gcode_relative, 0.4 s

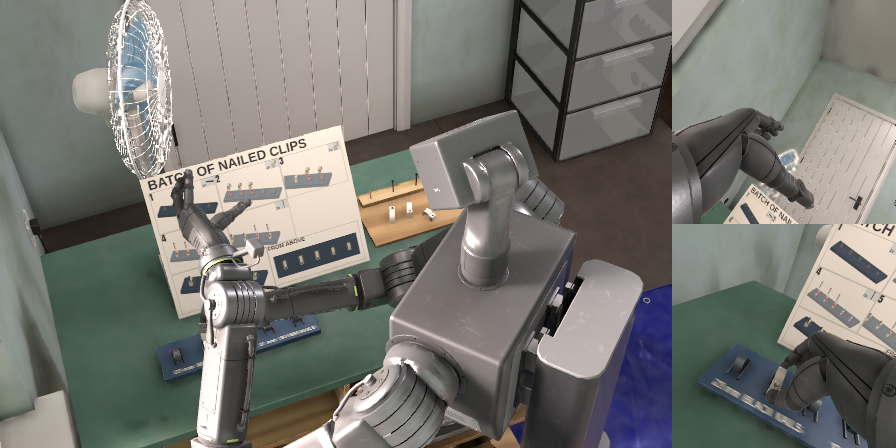R 599 17 55, 23 28 -93, 78 -62 0, 18, tips 12 18 104, 12 60 105, 5 38 53, -9 36 47, -19 36 43. L 482 38 525, 28 -96 -5, -89 -24 -38, 81, tips 13 10 103, 18 -89 104, 3 -89 105, -11 -90 102, -24 -88 86. Base. Camera -256 835 1550, 38 -58 -72, -86 -51 -4

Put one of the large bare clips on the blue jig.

T1 G91 G1 X3.0 Y-4.0 Z-3.0 A0.0 B0.0 C-1.5 S3.3
